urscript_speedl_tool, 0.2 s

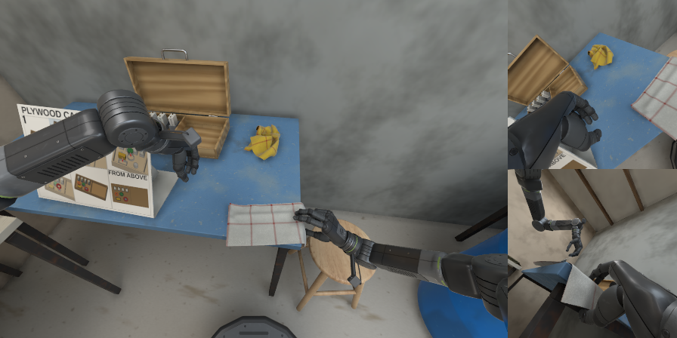R 144 579 314, -88 26 40, -24 -97 11, 57, tips 15 11 125, 24 83 126, 6 83 125, -10 40 66, -21 39 60. L -171 388 353, -4 99 -13, -25 -14 -96, 17, tips 15 -31 124, 21 -63 125, 4 -63 125, -13 -63 122, -28 -65 109. Base. Head 0 42. Camera 560, 0 72 69, 100 0 0

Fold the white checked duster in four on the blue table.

speedl(in_tool([0.003, 0.011, 0.016, 0.00, 0.00, 0.00]), a=5) # right
rq_move(102) # right
set_thumb([0.000, 0.000, 0.000]) # right
set_index([0.000, 0.000, 0.000]) # right
set_middle([0.000, 0.000, 0.000]) # right
set_ring([0.000, 0.000, 0.000]) # right
set_little([0.000, 0.000, 0.000]) # right
speedl(in_tool([0.000, 0.000, 0.000, 0.00, 0.00, 0.00]), a=5) # left
rq_move(209) # left
set_thumb([0.000, 0.000, 0.000]) # left
set_index([0.000, 0.000, 0.000]) # left
set_middle([0.000, 0.000, 0.000]) # left
set_ring([0.000, 0.000, 0.000]) # left
set_little([0.000, 0.000, 0.000]) # left
set_base([0.000, 0.000, 0.00])
set_head([0.00, 0.00])
